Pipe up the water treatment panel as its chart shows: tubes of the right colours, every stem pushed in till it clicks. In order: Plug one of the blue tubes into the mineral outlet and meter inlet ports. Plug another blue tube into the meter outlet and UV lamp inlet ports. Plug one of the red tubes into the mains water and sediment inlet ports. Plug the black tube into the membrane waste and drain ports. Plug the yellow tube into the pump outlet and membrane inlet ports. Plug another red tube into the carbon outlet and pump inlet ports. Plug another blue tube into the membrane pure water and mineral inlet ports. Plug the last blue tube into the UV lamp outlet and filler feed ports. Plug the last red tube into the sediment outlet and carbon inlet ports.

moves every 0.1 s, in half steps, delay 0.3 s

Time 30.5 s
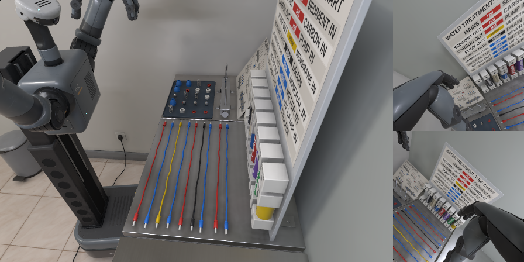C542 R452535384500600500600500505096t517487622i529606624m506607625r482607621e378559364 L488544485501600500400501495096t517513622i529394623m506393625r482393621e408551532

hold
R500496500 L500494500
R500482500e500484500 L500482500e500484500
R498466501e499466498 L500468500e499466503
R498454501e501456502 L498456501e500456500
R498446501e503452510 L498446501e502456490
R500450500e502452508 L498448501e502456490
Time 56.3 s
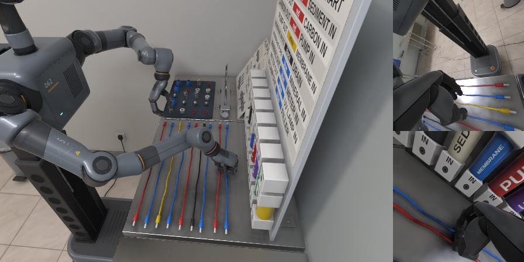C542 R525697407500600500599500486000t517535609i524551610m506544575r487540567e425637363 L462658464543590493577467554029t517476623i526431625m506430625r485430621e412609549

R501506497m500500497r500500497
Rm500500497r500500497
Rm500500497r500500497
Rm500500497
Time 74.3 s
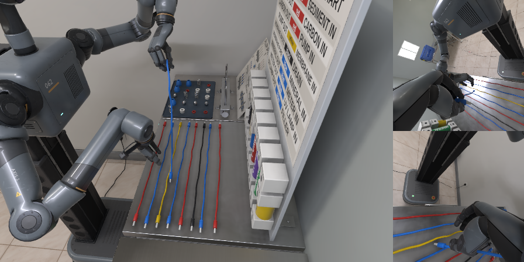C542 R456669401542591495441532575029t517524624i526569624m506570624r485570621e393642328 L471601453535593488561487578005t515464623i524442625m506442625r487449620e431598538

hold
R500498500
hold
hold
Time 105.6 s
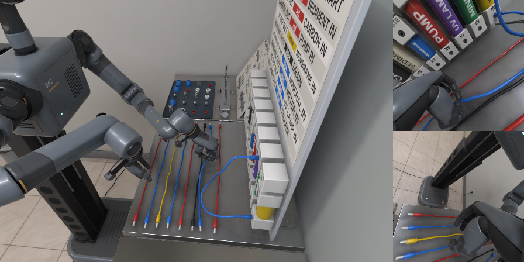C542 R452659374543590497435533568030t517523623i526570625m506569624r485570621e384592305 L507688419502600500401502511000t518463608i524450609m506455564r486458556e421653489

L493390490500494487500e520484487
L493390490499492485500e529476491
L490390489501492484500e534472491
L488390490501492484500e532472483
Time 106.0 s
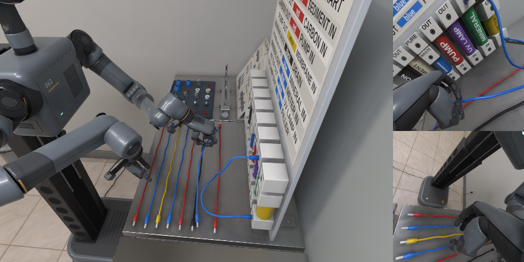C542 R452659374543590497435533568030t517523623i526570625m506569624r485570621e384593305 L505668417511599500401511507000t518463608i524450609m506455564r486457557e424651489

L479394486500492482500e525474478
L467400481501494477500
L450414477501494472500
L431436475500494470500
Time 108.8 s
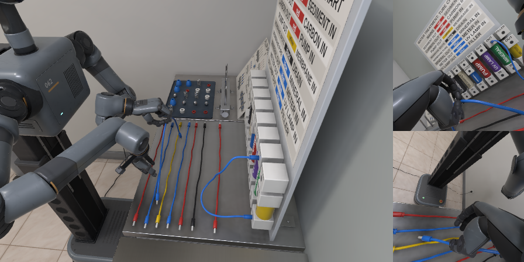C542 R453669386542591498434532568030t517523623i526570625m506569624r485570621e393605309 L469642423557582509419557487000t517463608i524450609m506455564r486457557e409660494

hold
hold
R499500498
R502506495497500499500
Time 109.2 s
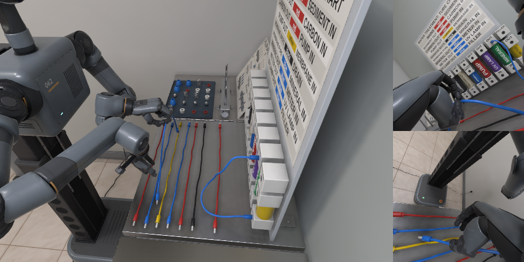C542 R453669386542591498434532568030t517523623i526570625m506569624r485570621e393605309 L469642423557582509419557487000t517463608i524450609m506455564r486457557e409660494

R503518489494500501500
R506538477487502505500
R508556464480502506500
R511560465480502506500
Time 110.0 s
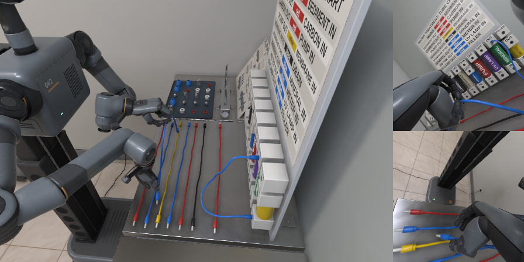C542 R455682378538591484434539564030t517523623i526570625m506569624r485570621e395609311 L469642423557582509419557487000t517463608i524450609m506455564r486457557e409660494

R504510500
R502504499500500500500
hold
hold
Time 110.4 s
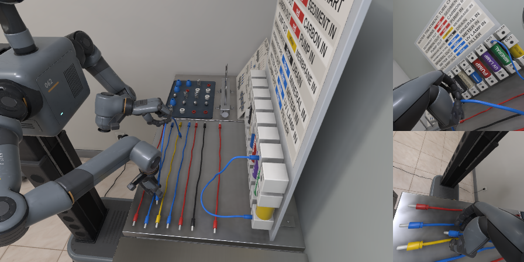C542 R458688376538591482434541563030t517523623i526570625m506569624r485570621e397613313 L469642423557582509419557487000t517463608i524450609m506455564r486457557e409660494

hold
hold
Rt500503500i500495500m500496500r500495500
Rt500509500i499490500m500491500r501489500
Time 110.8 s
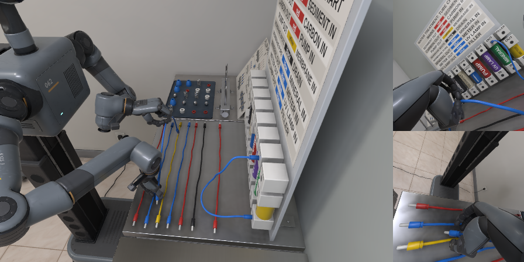C542 R458689376538591482434540563030t517523623i526570625m506569624r485570621e397613313 L469642423557582509419557487000t517463608i524450609m506455564r486457557e409660494

Rt500511500i499488500m500489500r501489500
Rt500510500i499494499m500495500r501494500
Rt500502500i500496499m500496500r500497500
Rm500499500r500497500
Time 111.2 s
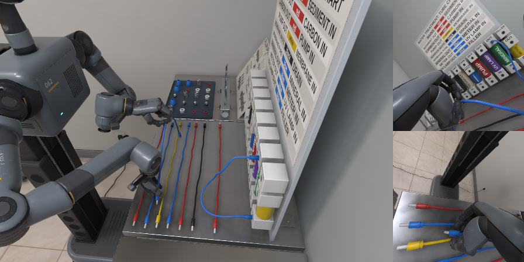C542 R458689376538591482434540563018t517529623i525563625m506563624r486562621e397613313 L469642423557582509419557487000t517463608i524450609m506455564r486457557e409660494

Rt501512495i499490497m500496498r500495500
Rt503525490i499485495m500494497
Rt504528487i499483493m500493496
Rt505526489m500492497
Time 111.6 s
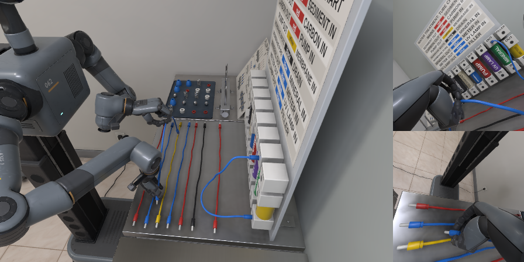C542 R458689376538591482434540563009t517533623i525558624m506558624r487557621e397613313 L469642423557582509419557487000t517463608i524450609m506455564r486457557e409660494

Ri499483493m500491497r500498500
Rt505523490
Rt505520492i499485494m500492496
Rt504517494i499487495m500493497
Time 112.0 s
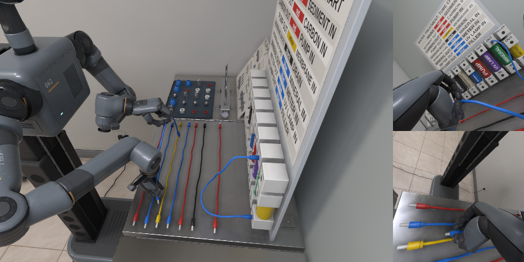C542 R458689376538591482434540563004t516537622i524557624m506558624r487553621e397613313 L469642423557582509419557487000t517463608i524450609m506455564r486457557e409660494

Rt504514495i499489496m500494497
Rt503512496i499490497m500495498
R500498500t503514495i499489496
R500494500t503516494i499488495m500494497
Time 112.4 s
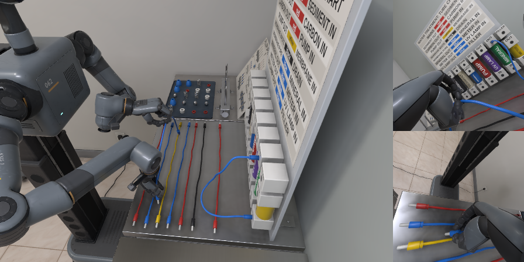C542 R458689376538591482434540563005t516536622i524557625m506557624r487552621e397613313 L469642423557582509419557487000t517463608i524450609m506455564r486457557e409660494

R500486500
R500464500t504516494
R501438502
R503416505504504500500
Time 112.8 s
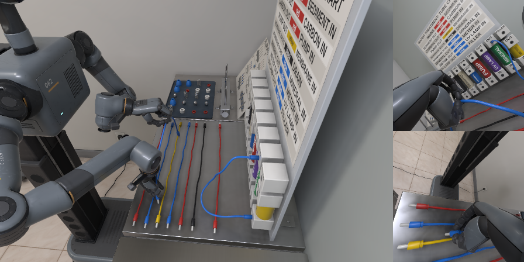C542 R458688376538591482434540563005t516536622i524557625m506557624r487552621e397613313 L469642423557582509419557487000t517463608i524450609m506455564r486457557e409660494

R505398506507508501500
R507388510513510502500 L500500500e493504495
R509382513514512502500 Le486508491
R509380513514512502500e496450493 L501504497
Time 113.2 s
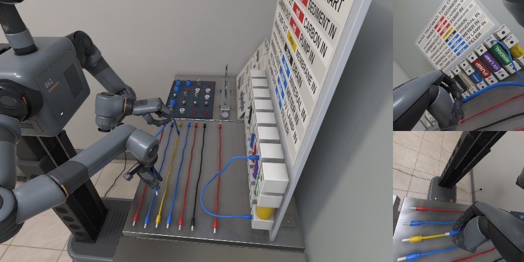C542 R458676376539591483435540565005t517536622i524557625m506557624r487552621e396607311 L469642423557582509419557487000t517463608i524450609m506455564r486457557e409660494

R509380513514512502500e497452495 L499508494
R509378513517514502500e500456500 L498512492
R511380512517514502500 L499514489
R511380512516514501500 L499514485500498500500
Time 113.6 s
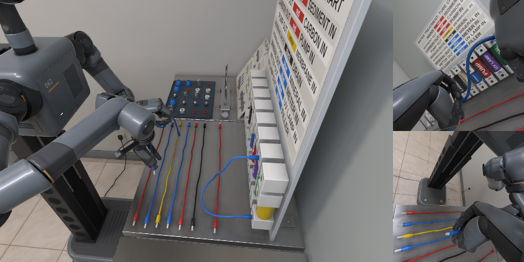C542 R460647379537592490441532574005t517536622i524557625m506557624r487552621e395596309 L469642423557582509419557487000t517463608i524450609m506455564r486457557e407661493

R511380512514514502500 L499512480
R508392511514512502500 L499510480500500500500
R507408510512510501500t502518494i499487495m500494498r500499500 L499506485
R504442507507506501500 L499506494
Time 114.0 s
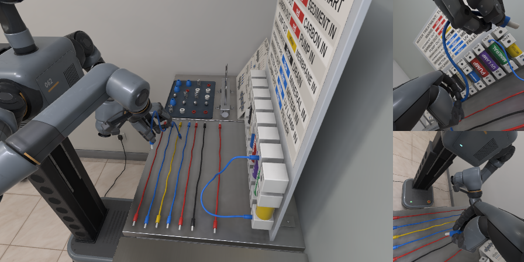C542 R462620383536593497449522583005t517536622i524557625m506557624r487552621e395588309 L469645420557582510419557486000t517463608i524450609m506455564r486457557e406661492

R503470505r501494497 L500508500
R503486501504502498500 L501508502
hold
hold
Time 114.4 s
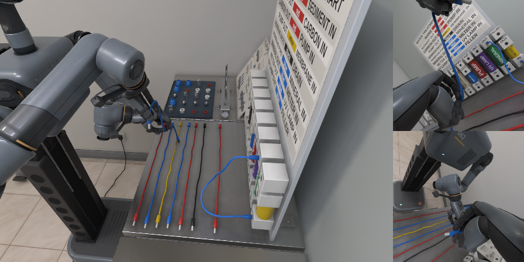C542 R462604385535594501454516587005t515536623i524557625m506558625r487555623e398584310 L469646417557582509419558486000t518463607i524450609m506455564r486457557e407661489

hold
hold
Lt501488495i499510495
Lt500496504i500498508m500503510r500502504
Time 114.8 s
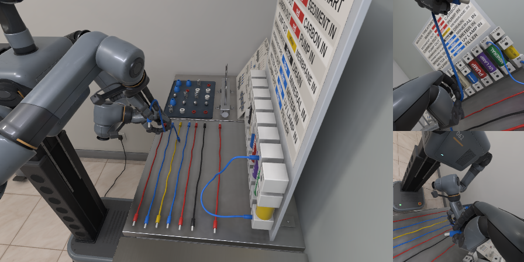C542 R463604385535594501454516588005t515536623i524557625m506558625r487554622e399584311 L469646417557582509419558486000t518463607i524449609m506455564r486457557e407661489

Lt499515515i502472518m500493539r501505525
Lt499538515i504454515m500460557r500482556
Lt500547508i504457505m500444546r496446559
Lt501531500i502474497m500448519r495434534
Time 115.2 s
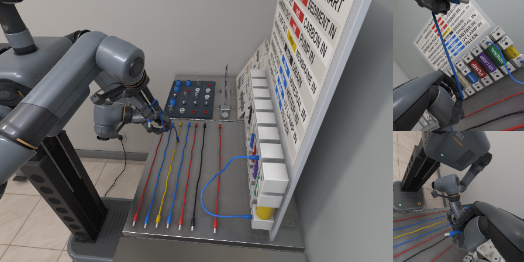C542 R463603385535594501454516588004t515536623i524556624m506558625r487553621e399584311 L469646417557582509419557486000t517463611i524447614m506458571r487459560e406661489

Lt501515497i501490498r496454507
Rt504519493i499487495 Lt500506498i501494498m500487499
Lr499493499
Lr500497499
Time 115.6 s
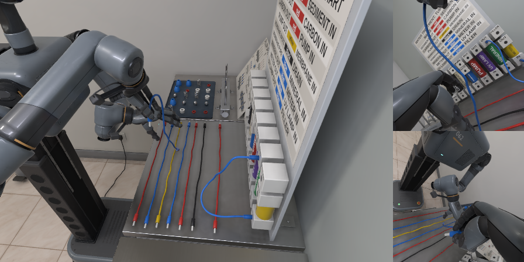C542 R463603385535593502455515588005t515536623i524556624m506558625r487548620e398584310 L469647417557582510419557486092t517508623i529398625m506401625r483405623e406661489

Lt500501500
Lt500491502i500501500m500502500r500502500
L501500502499500503500t500485502i499505500m500508500r501508500
L502500508500502504500t500483501i499510499m500512500r501512500
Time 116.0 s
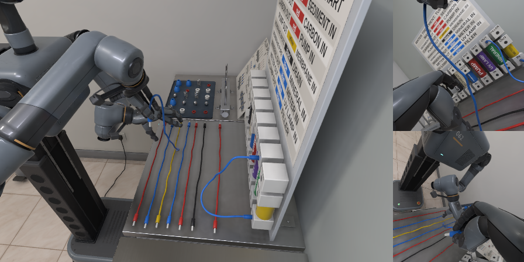C542 R463603385535593502455515588005t515536623i524556625m506558625r487548620e398584310 L469647417557582510419557486096t517512622i529398625m506393625r482393621e406661489

L508502525502508517500t500488500m500512500r501511500
L517502545505516531500t500489500i500504498m500512500r501511500
L523502567504522543500t500487500i500505499m500512500r501511500e496500536
Re497494499 L528504580506524551500t500484500i499511500m500512500r501511500e501498533
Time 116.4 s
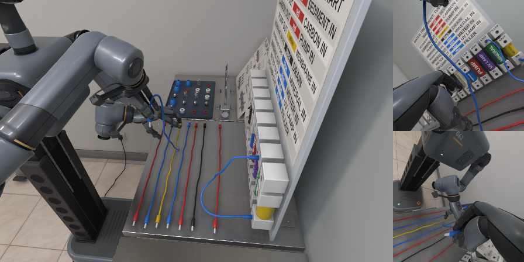C542 R463603385535593502455515588005t515536623i524556625m506558625r487548620e398584310 L469647419554584509417555488074t517496624i528408626m506403625r483404621e406661490

L528504580509528552500i499512500m500512500r501512500
R502498499 L524506573511534546500t500498500i499512500m500512500r501512500
R501498497 L514510553511544530500t500499500i499511500m500510500r501511500
L508512537512552514500t500498500i500505500m500505500r500505500
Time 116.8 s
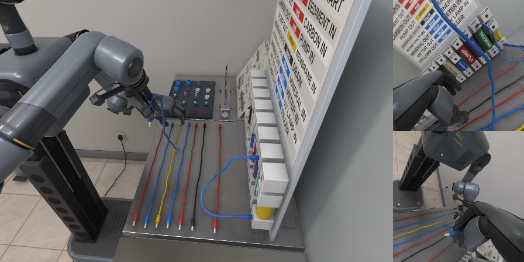C542 R463603385535593502455515588005t515536623i524556625m506558625r487548620e398584310 L474649434524597506403523505046t517480624i527418625m506418625r484417621e405661496

R497498499502500499500 L502514526513558504500i500504500m500503500r500503500
R497498499 L497516520512562498500t500496499
R498500496 L496518518513562495500t500499500
R500500496 L498518517513562495500
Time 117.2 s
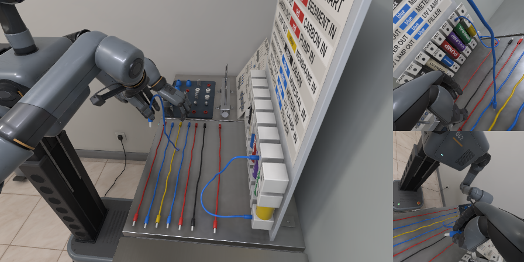C542 R463603384535593502455515588005t515536623i524556625m506558625r487548620e398583310 L476651445507599511409502541032t517477624i526429625m506429625r485429621e406659503

L500518518512564496500
R501498497 L499516519512564496500
L496516518512562496500
R498498496502500499500 L494518514512562496500
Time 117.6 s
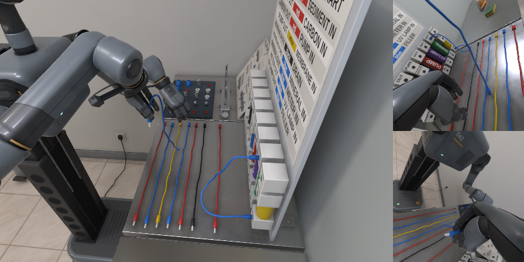C542 R463602384536593503455515588005t515536623i524556625m506558625r487548620e397583310 L476655449517597516438498579029t517476624i526431625m506430625r485430621e404656515

L488520502512564496500
L480518488513564495500
R501500497 L472518476514562497500e522486504
R501500497 L465520468514562497500
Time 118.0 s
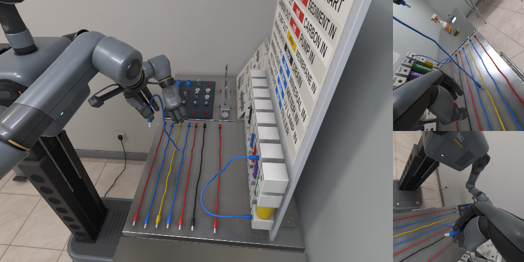C542 R463602383536593504455514588005t515536623i524556625m506558625r487548620e396583310 L476659452528595514482491598029t517476624i526431625m506430625r485430621e404651524

L464520465512564496500
L464520465512564496500
L465520464512562498500
R499500498 L466520466512560498500
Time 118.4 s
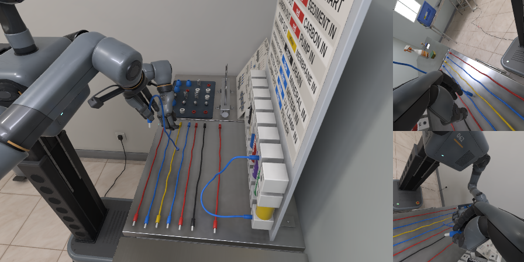C542 R463602383536593504455514588005t515536623i524556625m506558625r487548620e396583310 L470663447536593509523481595029t517476624i526431625m506430625r485430621e409647526

L470518468512554496500
L475514474510544497500
L484508486504526500500
L492502493500512500500
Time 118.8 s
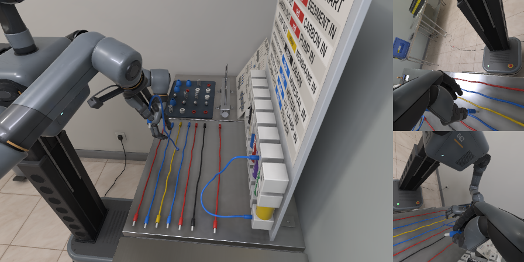C542 R463602383536593504455514588005t515536623i524556625m506558625r487548620e396583310 L462668437542591498567470568029t517476624i526431625m506430625r485430621e416644524

R499498503 L497500499500504500500
L500500500
hold
hold
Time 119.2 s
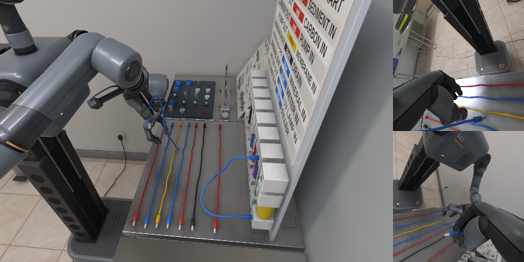C542 R463602382536593504455514588005t515536623i524556625m506558625r487548620e396583309 L459669434542591494578467553029t517476624i526431625m506430625r485430621e420643521

hold
hold
L504506500502500499500
L515516499504500500500
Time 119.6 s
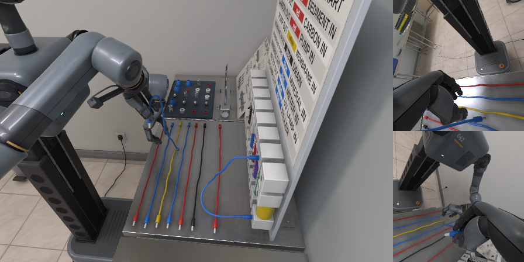C542 R463602383536593504455514588005t515536623i524556625m506558625r487548620e396583310 L459669434542591494578467554029t517476624i526431625m506430625r485430621e420643521

L535534498507500501500
L550552497511498499500
L550554497510498497500
L539550498506500499500
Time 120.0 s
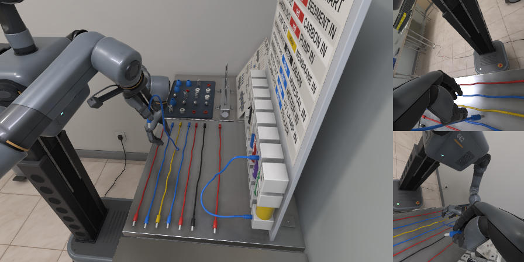C542 R463602383536593504455514588005t515536623i524556625m506558625r487548620e396583310 L461672434542591496578466553029t517476624i526431625m506430625r485430621e421642520

L527542500504500498500e501508484
L516534501
L508522503
L504510500
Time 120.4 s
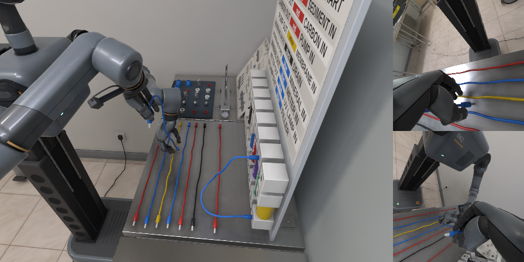C542 R463602382536593504455514588005t515536623i524556625m506558625r487548620e396583310 L472684433542591502577463551029t517476624i526431625m506430625r485430621e425642515

L502504499
hold
hold
hold
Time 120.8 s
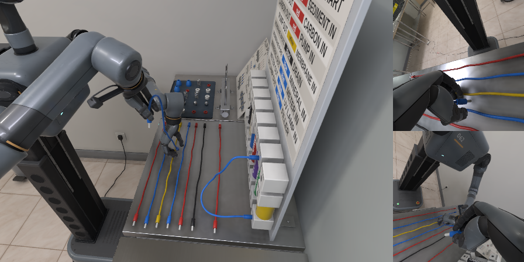C542 R463602383536593504455514588005t515536623i524556625m506558625r487548620e396583310 L473688434543590503577462551029t517476624i526431625m506430625r485430621e424643514

hold
Lt500494500i499506500m500506500r501506500
Lt500489500i499511500m500511500r501512500
Lt500497499i500502499m500501499r501506500
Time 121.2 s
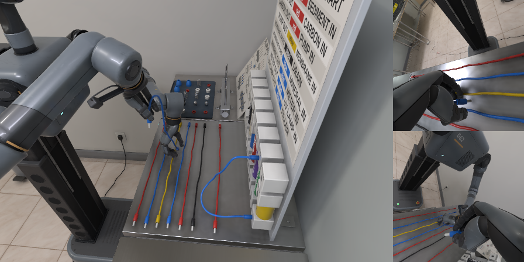C542 R463602383536593504455514588005t515536623i524556625m506558625r487548619e396583310 L473688433543590503577462551029t517476624i526431625m506430625r485430621e424643514

Lt501487496i499507498m500504498r501506499
Lt500497500i500505500m500505500
Lt499500501i500502501m500503501r500503500
Lt500504501i500499500m500499500r500502500
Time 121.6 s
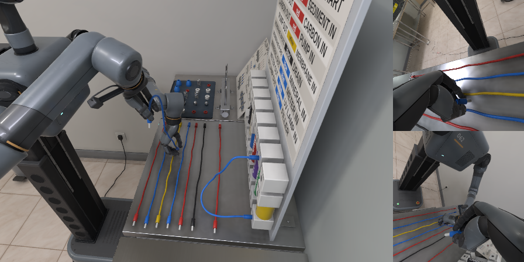C542 R463602383536593504455514588005t515536623i524556625m506558625r487548619e396583310 L473688434543590503577462551015t517468623i525437624m506436624r486439621e424643514

Lt501489496i500504498m500500499r500502500
Lt503476491i499514495m500507497r500501500
Lt504471487i499518493m500510496r500503500
Lt503481493i499515495m500508498
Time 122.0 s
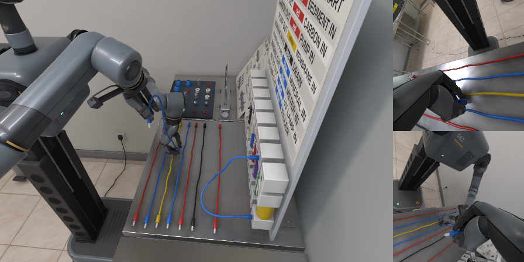C542 R463602383536593504455514588005t515536623i524556625m506558625r487548619e396583310 L473688434543590503577462551010t517467623i525440624m506439624r486443621e424643514

Lt503484494i499513495
Lm500507497
Lt503486495i499511496m500506497
Lt502487495i499510496
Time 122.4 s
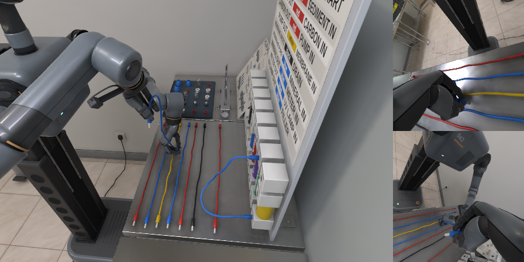C542 R463602383536593504455514588005t515536623i524556625m506558625r487548619e396583310 L473688434543590503577462551004t516462622i525442624m506440625r487445621e424643514

Lt502488496m500505498
Li499509497
hold
R501502497499498498500 L501496502
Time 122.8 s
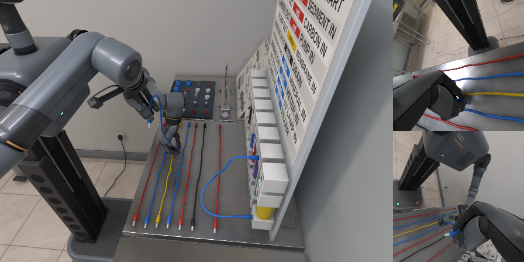C542 R463602383536593504455514588005t515536623i524556625m506558625r487548619e396583310 L473688434543590503577462551004t517462622i524442624m506441624r487446621e424643514

R504506491494490497500 L501486502
R509514482485480492500 L500470500
R514522475477470485500 L499460494500504496500
R516528467470460482500 L502456487500512487500
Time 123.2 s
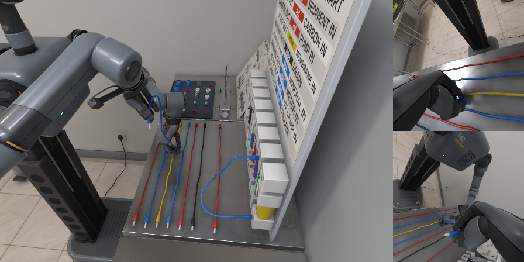C542 R463603382537593503454515587005t515536623i524556625m506558625r487548619e396583309 L473687434543590503577462551005t517463622i524442624m506441624r487446621e424643514

R516530462465454480500 L505464479501520477500t503486495i499510496
R517534459464452478500 L505482470500528466500t503485495i499511496m500507497r500501500
R519534459464450478500 L506496463501534459500t502484494m500506498
R519534459462452479500e491498496 L507502461502538456500t502482494
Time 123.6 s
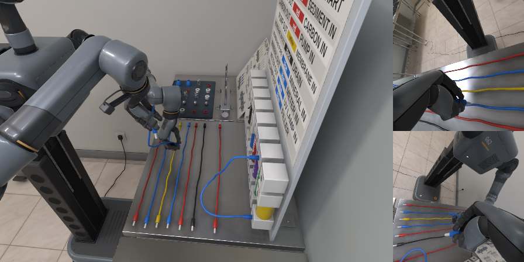C542 R467608376547588497436536568005t515536623i524556625m506558625r487548619e398584311 L474678432550587500577456546005t517463622i524442624m506441624r487446621e426641514

R519534459462452479500e486496494 L507506458499540455500t502482493
R519534459464452478500e479506490 L508506460498538454500i499512495m500507497r500501500
R518534457464452478500e471504488 L509506461500538453500
R518534457463452476500 L509506461501540454500
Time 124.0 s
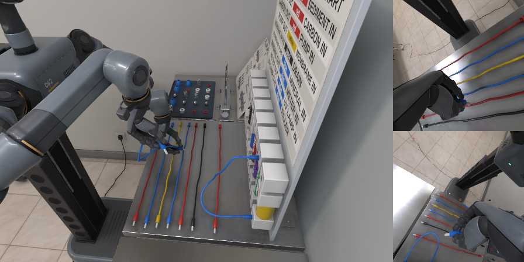C542 R472615366563578494426561528005t515536623i524556625m506558625r487548619e399585310 L476677423572568485569433526004t516462623i525442625m506440625r487447621e428640514

R520534456463452476500 L512508462501540454500
R520534456464452478500 L514508461498538454500
R520534456464452478500 L522506464498536458500
R520534456464450478500 L533506469501530463500
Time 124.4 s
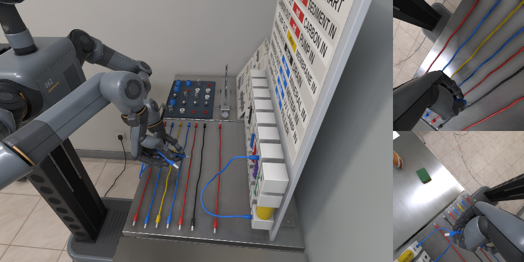C542 R477622357576565500436575482005t515536623i524556625m506558625r487548619e393586308 L479677413583540462546412508004t516462622i525442624m506440625r487448621e428640515

R524534456465452480500 L552504475500522473500
R532530458469458480500 L574504482499514485500
R551524464476468483500 L593502488
R575516475486480490500 L604500491
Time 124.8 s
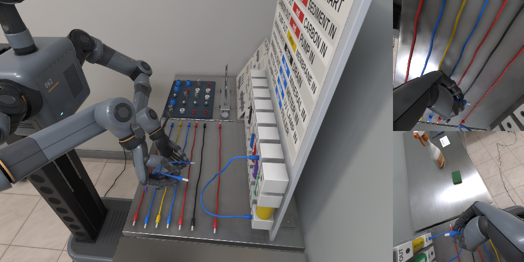C542 R482629348583555513462572442005t515536623i524556625m506558625r487548619e382585305 L485677405580515442519402500004t516462622i525442624m506440625r487448621e428639515

R595508484493490495500 L605500493500500500500
R606504488e580534519 L602500492e530480457
R601504495e580502524 L586500487
R585506503e570486527 L564498480
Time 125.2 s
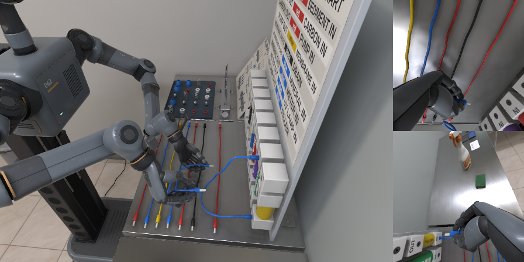C542 R495633341584550523482564426005t515536623i524556625m506558625r487548619e381588305 L504677401578511438514401499004t516462622i525442624m506440625r487448621e435635509

R564514510e558490524 L544498472
R544522515e547508521 L532498465
R535526520 L526498464
R532530522 L524500463
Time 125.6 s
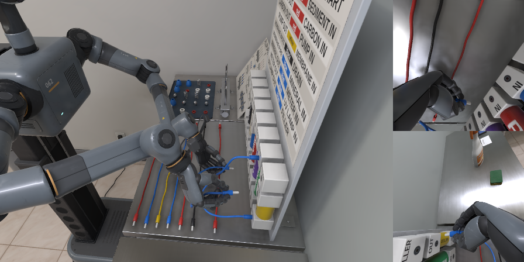C542 R515635340584550523483564425005t515536623i524556625m506558625r487548619e398591310 L521678397577512438514401499004t516462622i524442624m506440625r487448621e440631499

R527526522 L521500467
R521522518 L516500474
R514514513 L510498486
R506506508 L505500493
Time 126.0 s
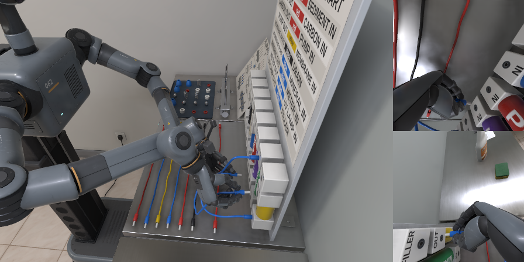C542 R523642345584549523483564425005t515536623i524556625m506558625r487548619e407595315 L527678389578512438514401499004t516462622i524442624m506440625r487448621e443629489

hold
hold
R500500500
hold
